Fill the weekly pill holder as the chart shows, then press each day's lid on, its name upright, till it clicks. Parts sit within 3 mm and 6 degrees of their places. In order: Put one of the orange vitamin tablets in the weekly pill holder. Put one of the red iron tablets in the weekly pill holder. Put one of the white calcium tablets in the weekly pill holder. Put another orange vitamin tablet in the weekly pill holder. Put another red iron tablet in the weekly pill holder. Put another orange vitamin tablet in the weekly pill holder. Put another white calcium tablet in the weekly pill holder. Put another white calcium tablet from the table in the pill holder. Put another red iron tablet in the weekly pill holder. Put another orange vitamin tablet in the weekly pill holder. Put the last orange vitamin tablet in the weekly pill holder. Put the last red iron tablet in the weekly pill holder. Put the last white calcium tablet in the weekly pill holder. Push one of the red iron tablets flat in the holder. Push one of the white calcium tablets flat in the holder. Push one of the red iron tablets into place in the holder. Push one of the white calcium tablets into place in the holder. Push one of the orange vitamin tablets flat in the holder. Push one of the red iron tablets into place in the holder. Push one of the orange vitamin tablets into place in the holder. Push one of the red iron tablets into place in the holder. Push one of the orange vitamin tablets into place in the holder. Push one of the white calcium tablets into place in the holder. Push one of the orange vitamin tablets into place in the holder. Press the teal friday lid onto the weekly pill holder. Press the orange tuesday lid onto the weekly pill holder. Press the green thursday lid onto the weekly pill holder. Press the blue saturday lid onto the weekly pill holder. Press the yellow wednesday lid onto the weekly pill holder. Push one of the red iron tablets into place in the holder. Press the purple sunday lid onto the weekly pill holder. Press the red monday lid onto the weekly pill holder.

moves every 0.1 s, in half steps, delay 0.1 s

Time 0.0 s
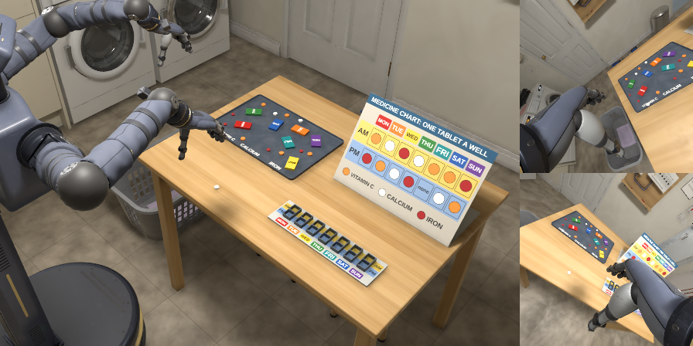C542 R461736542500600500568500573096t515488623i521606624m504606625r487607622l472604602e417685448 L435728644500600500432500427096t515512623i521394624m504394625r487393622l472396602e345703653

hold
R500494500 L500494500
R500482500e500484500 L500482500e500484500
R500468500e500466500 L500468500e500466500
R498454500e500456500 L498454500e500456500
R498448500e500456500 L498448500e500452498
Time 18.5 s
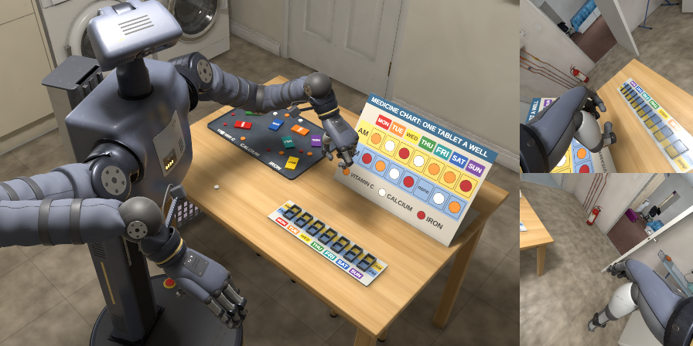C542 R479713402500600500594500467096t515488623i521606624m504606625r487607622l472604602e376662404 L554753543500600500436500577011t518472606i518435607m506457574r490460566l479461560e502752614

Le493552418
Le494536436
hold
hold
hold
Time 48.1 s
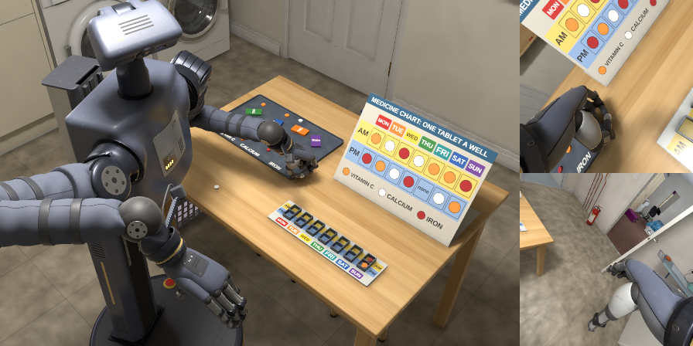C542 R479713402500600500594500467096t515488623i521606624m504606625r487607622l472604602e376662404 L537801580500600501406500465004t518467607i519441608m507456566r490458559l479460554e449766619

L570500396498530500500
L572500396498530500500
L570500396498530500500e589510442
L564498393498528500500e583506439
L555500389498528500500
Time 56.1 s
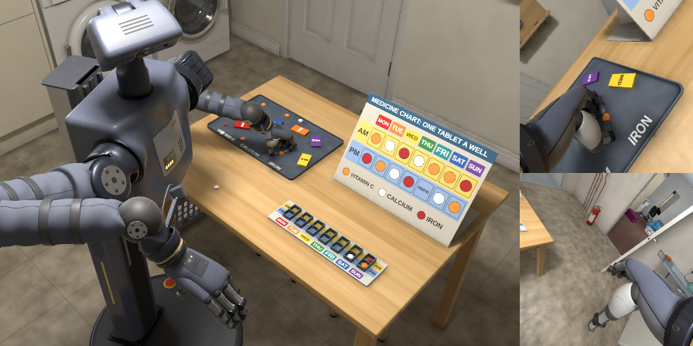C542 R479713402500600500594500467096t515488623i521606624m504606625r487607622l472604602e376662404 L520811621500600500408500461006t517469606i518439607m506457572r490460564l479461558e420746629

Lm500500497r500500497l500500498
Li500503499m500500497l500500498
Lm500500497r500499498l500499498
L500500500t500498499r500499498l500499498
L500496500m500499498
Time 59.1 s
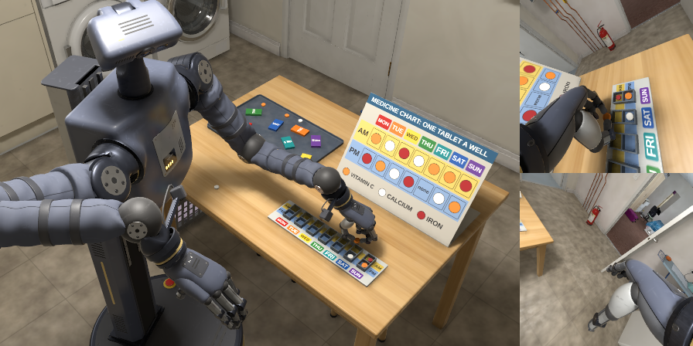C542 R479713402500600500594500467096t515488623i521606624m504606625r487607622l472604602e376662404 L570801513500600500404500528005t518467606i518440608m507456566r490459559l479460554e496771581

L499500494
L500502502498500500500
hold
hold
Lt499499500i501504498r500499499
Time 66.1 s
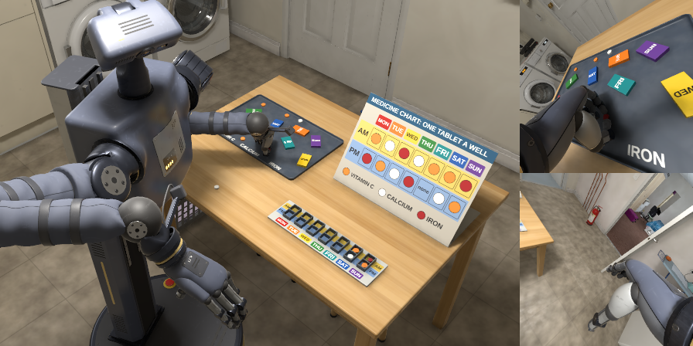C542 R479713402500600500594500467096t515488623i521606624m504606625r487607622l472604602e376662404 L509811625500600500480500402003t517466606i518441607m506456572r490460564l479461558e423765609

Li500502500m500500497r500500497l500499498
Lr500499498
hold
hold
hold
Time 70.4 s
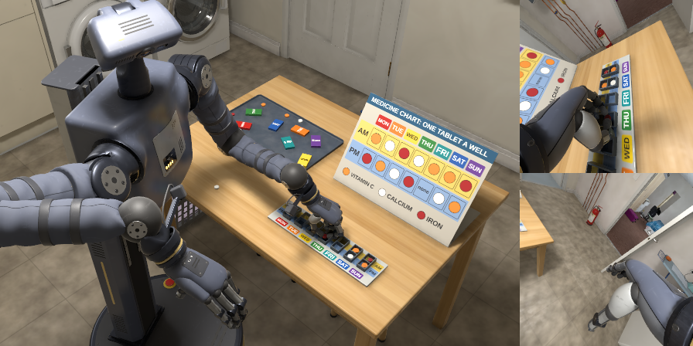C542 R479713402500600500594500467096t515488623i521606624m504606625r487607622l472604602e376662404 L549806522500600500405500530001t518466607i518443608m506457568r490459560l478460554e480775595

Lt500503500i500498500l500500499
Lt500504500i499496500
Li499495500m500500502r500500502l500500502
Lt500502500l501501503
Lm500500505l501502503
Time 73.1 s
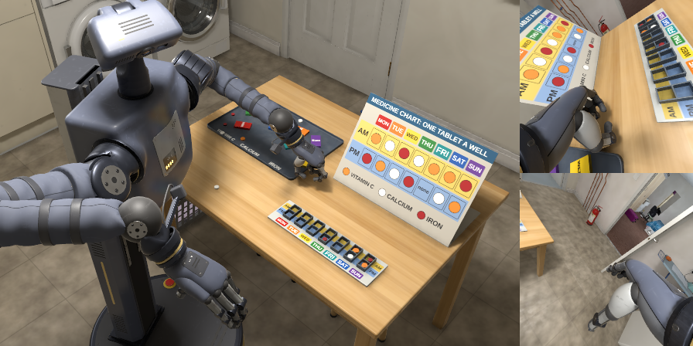C542 R479713402500600500594500467096t515488623i521606624m504606625r487607622l472604602e376662404 L541801578500600499406500534011t517472607i518435608m506457574r490460566l479461559e459738643

L489500577e467454519
L494502552500500500500e473484506
L496502524e484500499
Le494502499
L500500500
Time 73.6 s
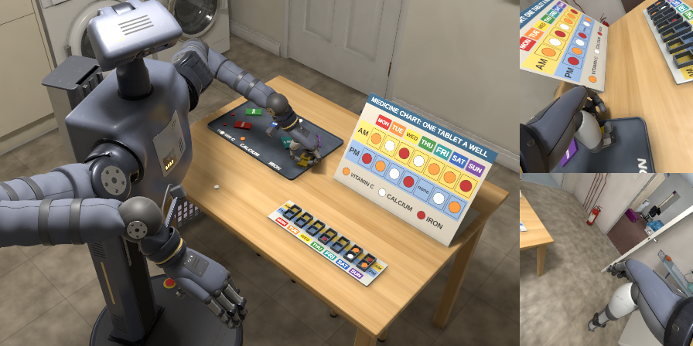C542 R479713402500600500594500467096t515488623i521606624m504606625r487607622l472604602e376662404 L538801599500600499407501536011t517472607i518435608m506457574r490460566l479461559e451728648

hold
Le496506497
Le482534485
Le466562470
Le460580457
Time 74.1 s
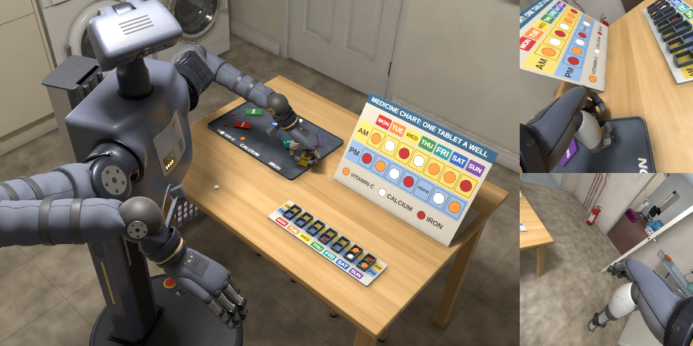C542 R479713402500600500594500467096t515488623i521606624m504606625r487607622l472604602e376662404 L538801599500600500407500536011t517472607i518435608m506457574r490460566l479461559e449731647

Le464584447
Le469582440
Le476580433
L500500502e482580426
Le489576419
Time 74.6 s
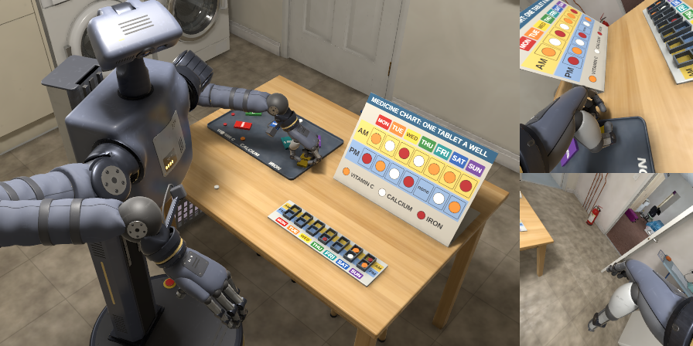C542 R479713402500600500594500467096t515488623i521606624m504606625r487607622l472604602e376662404 L538801599500600500407500536011t517472607i518435608m506457574r490460566l479461559e440752632

Le498570415
Le506566412
Le513560409
Le519552406
Le522540416
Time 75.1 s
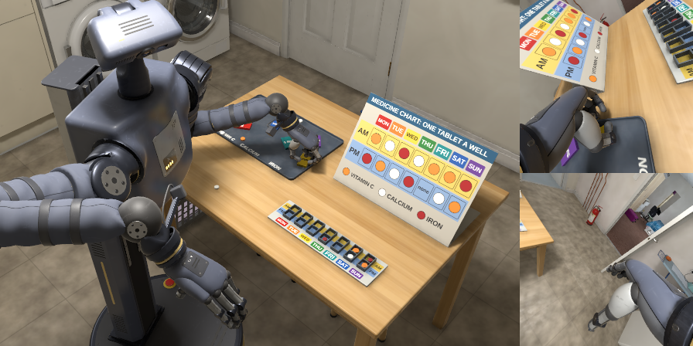C542 R479713402500600500594500467096t515488623i521606624m504606625r487607622l472604602e376662404 L538801599500600499407501536011t517472607i518435608m506457574r490460566l479461559e440771609

hold
hold
hold
hold
hold
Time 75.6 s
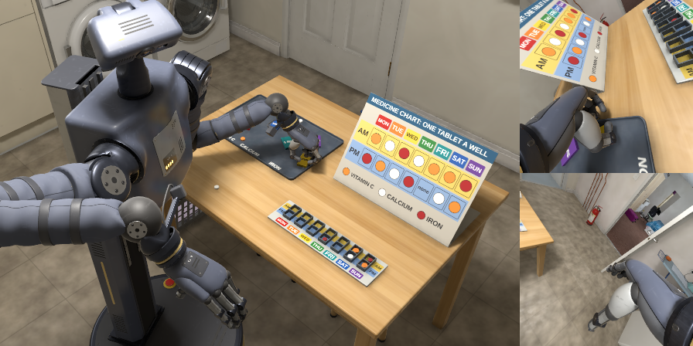C542 R479713402500600500594500467096t515488623i521606624m504606625r487607622l472604602e376662404 L538801599500600500407500536011t517472607i518435608m506457574r490460566l479461559e442776598

L498500512
L495500530500502500500
L493500558e500490522
L489502581500502500500e501486533
L486502597500502500500e499480542
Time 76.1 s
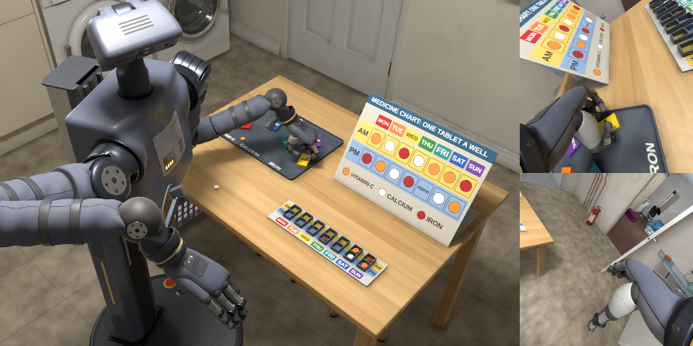C542 R479713402500600500594500467096t515488623i521606624m504606625r487607622l472604602e376662404 L537801608500600500407500537011t517472607i518435608m506457574r490460566l479461559e442775601

L486502607500502500500e502476549
L486502609500504500500e506476548
L484502611
L484502611502502500500
L486502609502502500500
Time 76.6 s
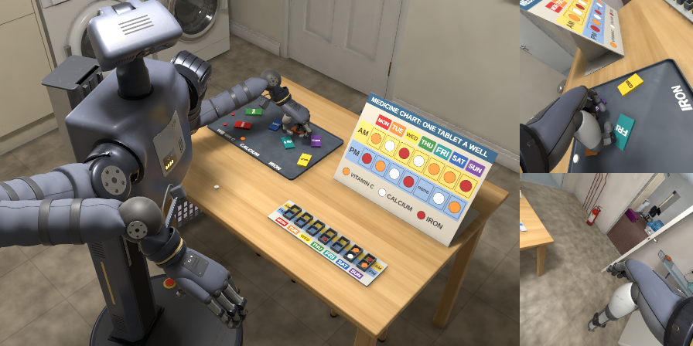C542 R479713402500600500594500467096t515488623i521606624m504606625r487607622l472604602e376662404 L533801637500600499408500539011t517472607i518435608m506457574r490460566l479461559e443769613

L486502609
L484502609500504500500
L484502607
L486502599502502500500
L490502575502502500500
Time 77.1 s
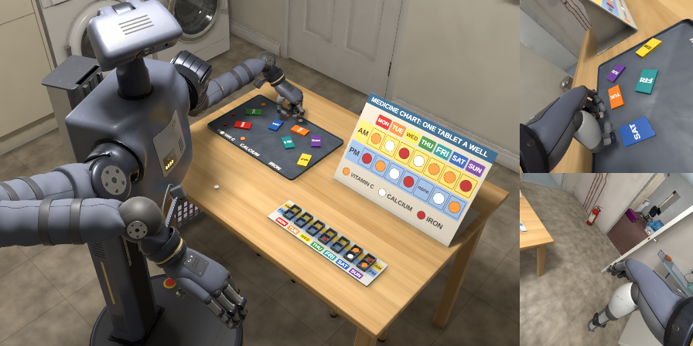C542 R479713402500600500594500467096t515488623i521606624m504606625r487607622l472604602e376662404 L529802666500600499409501542011t517472607i518435608m506457574r490460566l479461559e449760627

L494500548
L498500522
L499500506
hold
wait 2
L500518500
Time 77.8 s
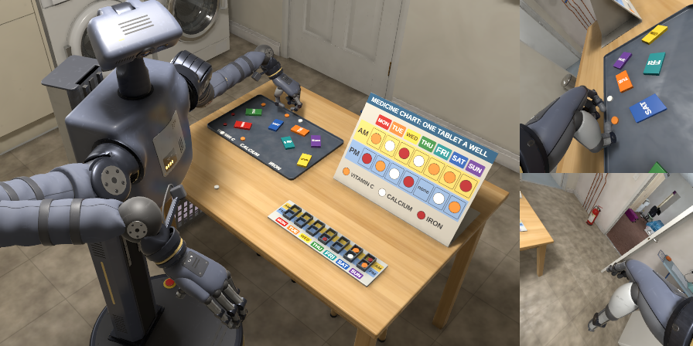C542 R479713402500600500594500467096t515488623i521606624m504606625r487607622l472604602e376662404 L528802675500600500410500543011t517472607i518435608m506457574r490460566l479461559e453755632

L500536498
L500538498
L500528500
L500518500
L500510500
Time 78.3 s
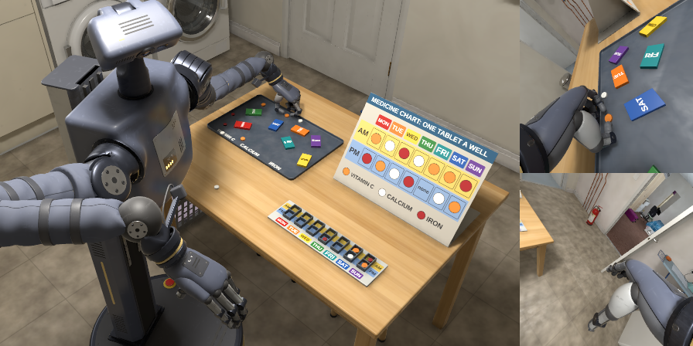C542 R479713402500600500594500467096t515488623i521606624m504606625r487607622l472604602e376662404 L528809675500600500410500543011t517472607i518435608m506457574r490460566l479461559e455756631

hold
L498502500
Lt500495500i500504500
Li500505500
hold
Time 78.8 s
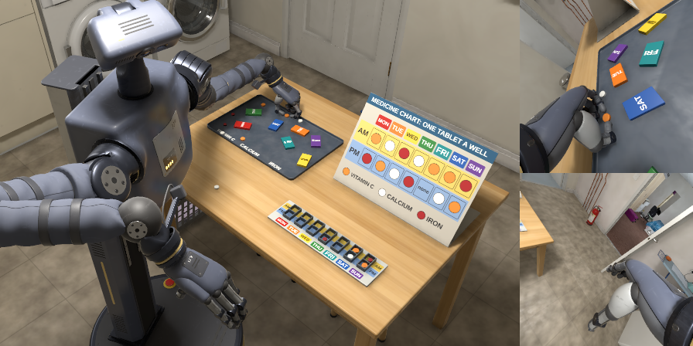C542 R479713402500600500594500467096t515488623i521606624m504606625r487607622l472604602e376662404 L528810675500600500410500543008t517470607i518437608m506457574r490460566l479461559e455756630

Li501505500
Lt500501499i500501499r500500499
Lt500500498i500502498m500500497r500500497l501499498
Li500501499
Lt501497499i501503500m500500497r500500497l501500497
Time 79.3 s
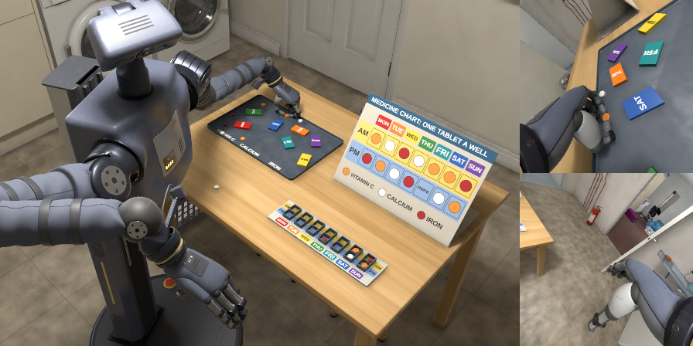C542 R479713402500600500594500467096t515488623i521606624m504606625r487607622l472604602e376662404 L527811675500600500410500543006t517469606i518440607m506457573r490459564l479461558e455756630

Li500503500m500500497r500500497l500500498
Lm500500497r500500497l500500498
Lt500497499m500500497r500500497l500499498
Lm500500497r500499498
Lm500499498l500499499
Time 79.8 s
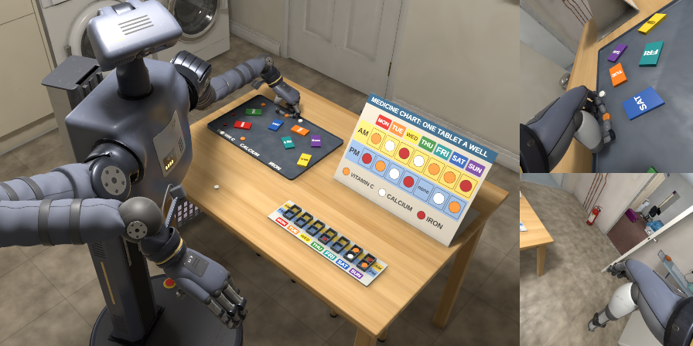C542 R479713402500600500594500467096t515488623i521606624m504606625r487607622l472604602e376662404 L527810675500600500410500543004t518468606i518440608m507457568r490460560l479460555e455756630

Lr500499499l500499499
L500500500
L500496500
L500488500
L501480494
L503472480
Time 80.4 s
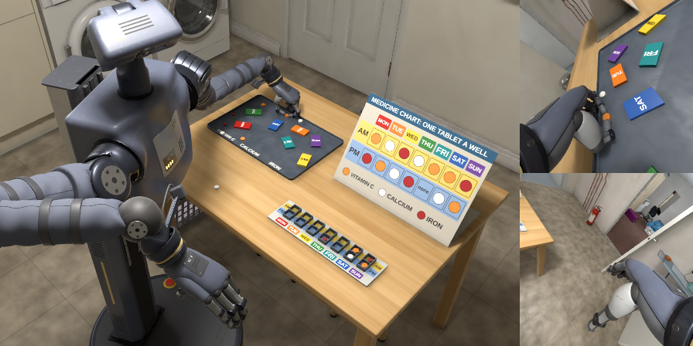C542 R479713402500600500594500467096t515488623i521606624m504606625r487607622l472604602e376662404 L527809675500600500410500543005t518467606i518440608m507456566r490458559l479459554e455756631

L503468458
L504466428
L506472404500498500500
L510484388
L513494383e474538447
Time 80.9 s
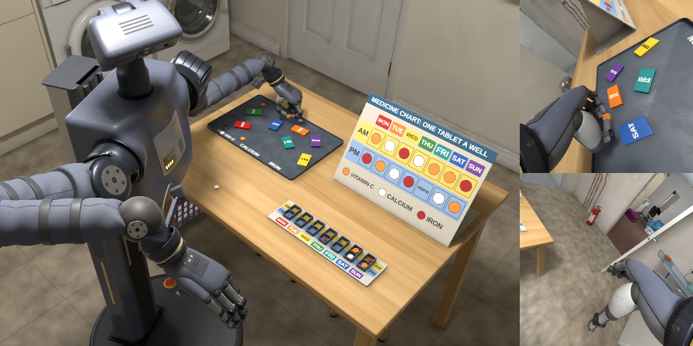C542 R479713402500600500594500467096t515488623i521606624m504606625r487607622l472604602e376662404 L528801660500600501409500542005t518467606i518440608m507456566r490458559l479459554e447761625

L515498381498498500500
L515500383
L517500383
L519500382
L521500382500498500500
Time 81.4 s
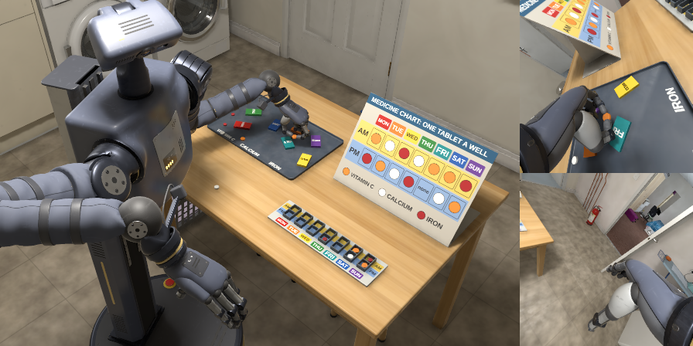C542 R479713402500600500594500467096t515488623i521606624m504606625r487607622l472604602e376662404 L532801628500600500409500541005t518467606i518440608m507456566r490458559l479459554e441770612

L525500385e512528449
L529500385e521528447
L531500386498498500500t500498499i501504498
L535500386
L539500387e534512475
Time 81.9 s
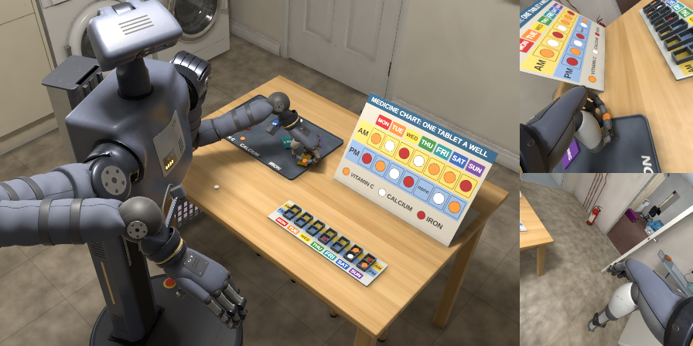C542 R479713402500600500594500467096t515488623i521606624m504606625r487607622l472604602e376662404 L540801596500600500408500539005t518467606i518440608m507456566r490458559l479459554e444776598

L540500389e540510478
L542500391500498500500e548510478
L544500390e555508475
L544500390e560504477
L542500389498498500500e562502470
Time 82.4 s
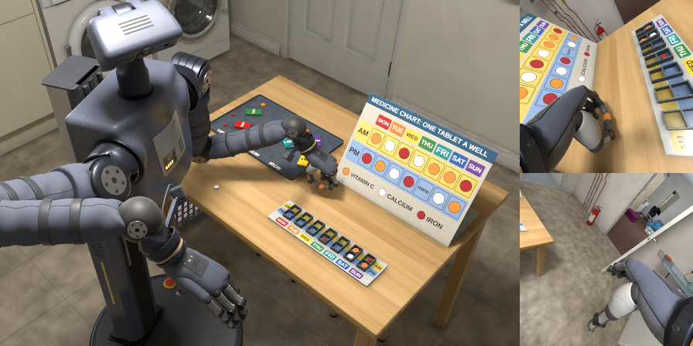C542 R479713402500600500594500467096t515488623i521606624m504606625r487607622l472604602e376662404 L551801566500600501408499538005t518467606i518440608m507456566r490458559l479459554e457779591

L539500389e562500468
L531500386e559498463
L523500386e556494467
L515500387e554492468
L506500402500498498500e548490478
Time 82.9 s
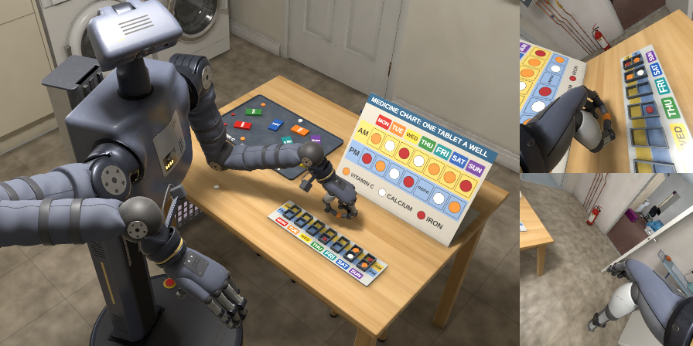C542 R479713402500600500594500467096t515488623i521606624m504606625r487607622l472604602e376662404 L560801535499600500407499537005t518467606i518440608m507456566r490458559l479459554e473779582

L499500429e538490492
L498500461e524492500
L498500486e510496502
hold
hold
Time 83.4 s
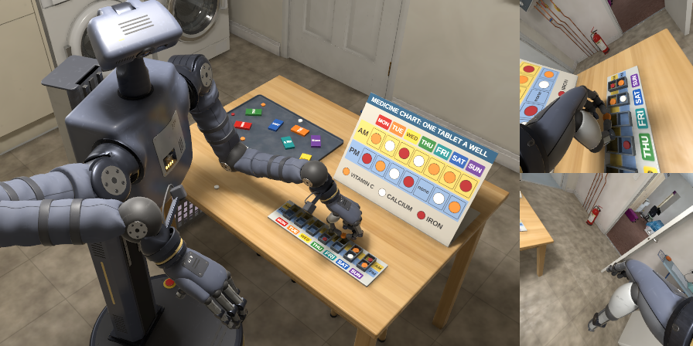C542 R479713402500600500594500467096t515488623i521606624m504606625r487607622l472604602e376662404 L561801519500600501407500536005t518467606i518440608m507456566r490458559l479459554e482777579

hold
L500500500
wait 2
L500512502
L500524502
L500526502
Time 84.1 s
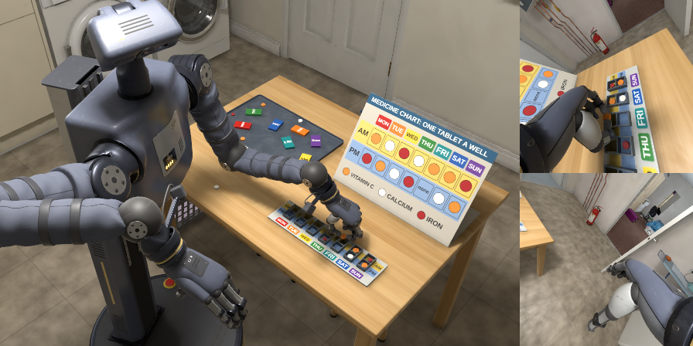C542 R479713402500600500594500467096t515488623i521606624m504606625r487607622l472604602e376662404 L561803519500600500407500536005t518467606i518440608m507456566r490458559l479459554e482777580

L500518500t500499500i500503499
L500510500i500501500
Lt500501500i500499500
Lt500502500i500498500
Lt500504500i500496500
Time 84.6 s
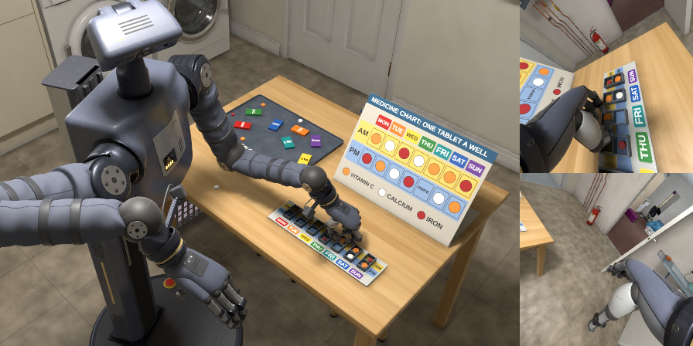C542 R479713402500600500594500467096t515488623i521606624m504606625r487607622l472604602e376662404 L561806519500600500407500536005t518468607i518440608m507456566r490458559l479459554e480777580

Li500495500m500500502r500500502l500500501
Lm500500503l500500502
hold
Lr500501501l500501501
hold
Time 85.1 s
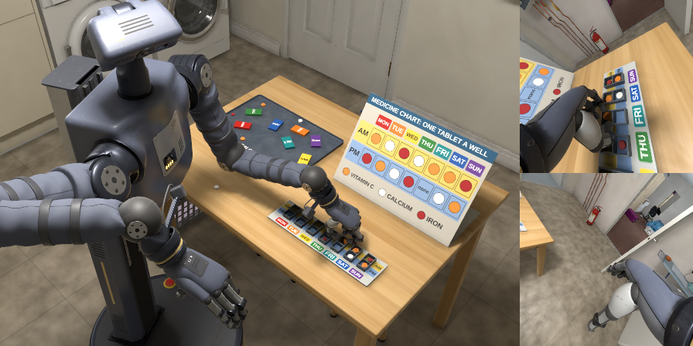C542 R479713402500600500594500467096t515488623i521606624m504606625r487607622l472604602e376662404 L561806519500600500407500536012t518472607i518435608m507456569r490459561l478459555e480777580

hold
hold
hold
hold
hold
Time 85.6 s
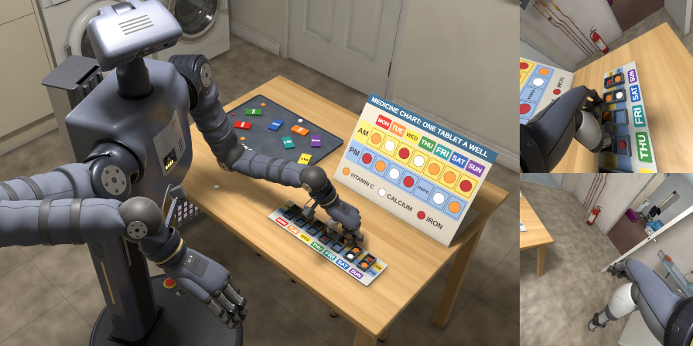C542 R479713402500600500594500467096t515488623i521606624m504606625r487607622l472604602e376662404 L561806519500600500407500536012t518472607i518434608m507456569r490460562l478460555e480777580

L500492500
L499482504
L496476513i499500500m500501502r500500502l501500501
L491474531500502500500m500501503l501501502
L482484560500504502500m500500504l501501503
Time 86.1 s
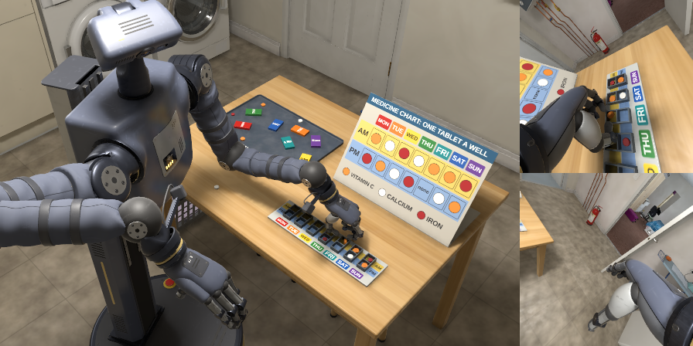C542 R479713402500600500594500467096t515488623i521606624m504606625r487607622l472604602e376662404 L560802521500600500407500537012t518472607i518434608m507456570r490460563l479460556e481777581

L474494585500506502500r500500502
L471500605500508500500r500500502l500500502
L469500614500508500500
L471500617500508500500m500500501
L473500617500508500500r500500501
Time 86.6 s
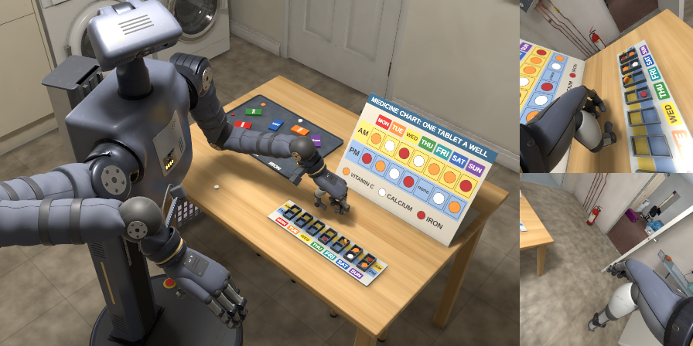C542 R479713402500600500594500467096t515488623i521606624m504606625r487607622l472604602e376662404 L553801547500600500409500542012t518472607i517434608m507456574r490460565l479461559e472774601

L475500617500508500500
L475500617500508502500
L477500618500508502500
L479500618500508500500e449442565
L481502618500508500500e451444553
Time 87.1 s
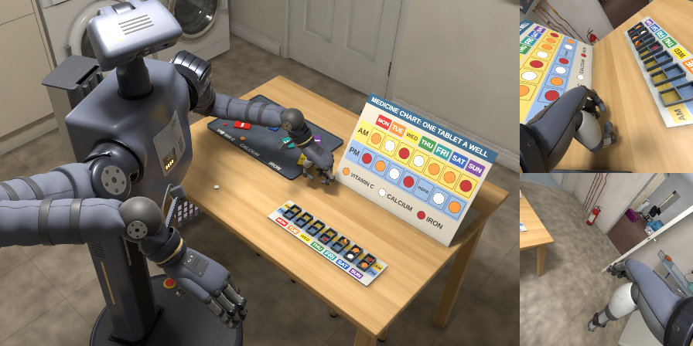C542 R479713402500600500594500467096t515488623i521606624m504606625r487607622l472604602e376662404 L546801579500600500413500549012t518472607i517434608m507456574r490460566l479461559e457760627

L483502619500508500500e458446544
L485500619502508500500e466450537
L486500619502508500500e473460526
L488500620500508500500e481470519
L488502620500508502500e490478514
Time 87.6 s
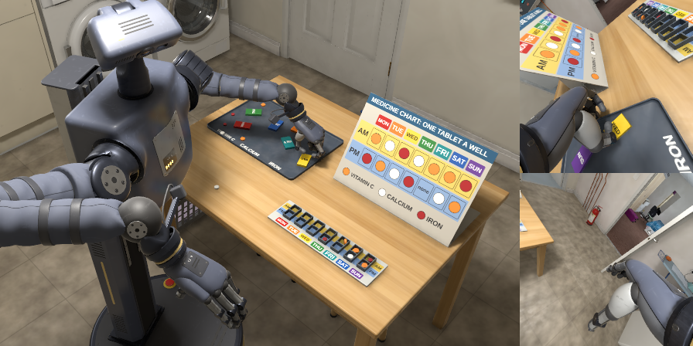C542 R479713402500600500594500467096t515488623i521606624m504606625r487607622l472604602e376662404 L542801611500600500417500555012t518472607i517434608m507456574r490460566l479461559e446746638

L490502620502508502500
L494500621502510500500
L494502621500510500500
L497504619500508500500
L499504617502508500500
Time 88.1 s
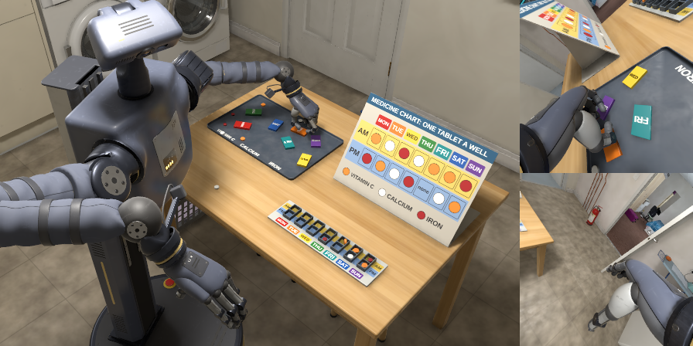C542 R479713402500600500594500467096t515488623i521606624m504606625r487607622l472604602e376662404 L540801644500600499421500562012t518472607i517434608m507456574r490460566l479461559e447742641

L500504609502508500500
L501506583
L499506555502502500500
L498504526502502500500
L499500508
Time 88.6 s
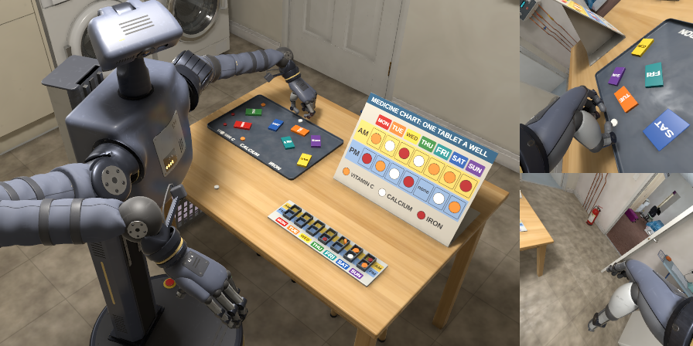C542 R479713402500600500594500467096t515488623i521606624m504606625r487607622l472604602e376662404 L540802666500600499425501566012t518472607i517434608m507456574r490460566l479461559e459739643

hold
hold
hold
L500518500
L500536500
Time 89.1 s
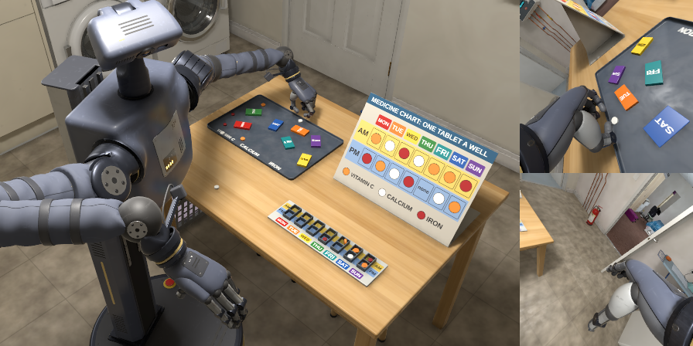C542 R479713402500600500594500467096t515488623i521606624m504606625r487607622l472604602e376662404 L540802666500600500425500566012t518472607i517434608m507456574r490460566l479461559e460739643

L500538500
L500528500
L500518500
L500510500
L500504500
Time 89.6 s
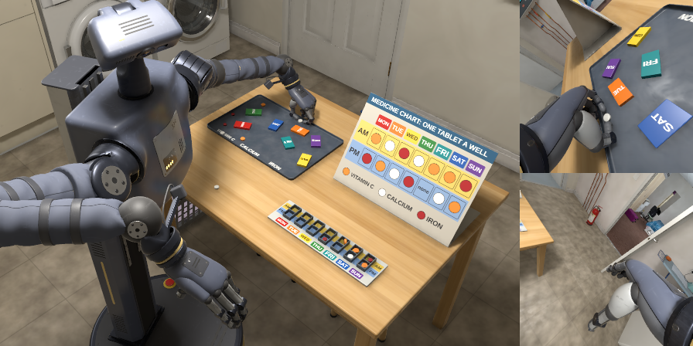C542 R479713402500600500594500467096t515488623i521606624m504606625r487607622l472604602e376662404 L540810666500600500425500566012t518472607i517434608m507456574r490460566l479461559e463742641

hold
Lt500496499i501504500
Lt500495500
Li501505500
Li500504500
Li500504500
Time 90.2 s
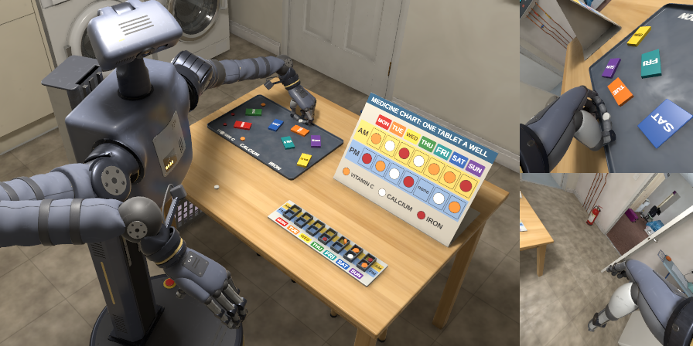C542 R479713402500600500594500467096t515488623i521606624m504606625r487607622l472604602e376662404 L540810666500600500425500566006t518468606i518438607m507456574r490460566l479461559e463742641

Lt500501499i500501499m500500499r500500499
Lt500500498i500501499m500500497r500500497l500500498
hold
Lt500497499i500503500m500500497r500500497l501500497
Lm500500497r500500497
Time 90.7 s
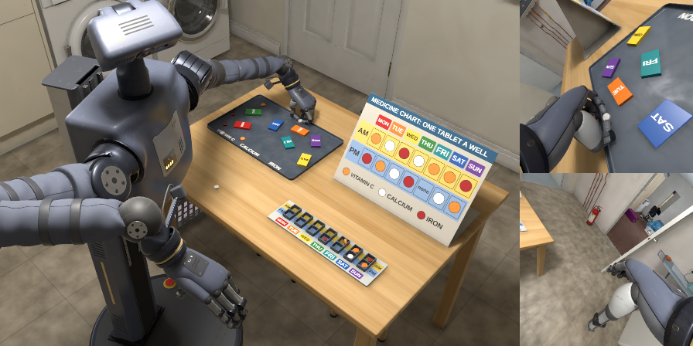C542 R479713402500600500594500467096t515488623i521606624m504606625r487607622l472604602e376662404 L540811666500600500425500566005t518468605i518440607m507456572r491460564l479461558e463742641

Lm500500497l501499498
Lt500497499m500500497r499499497l500499498
L500500500i500503499m500500497
L500498500l500499498
L500492500
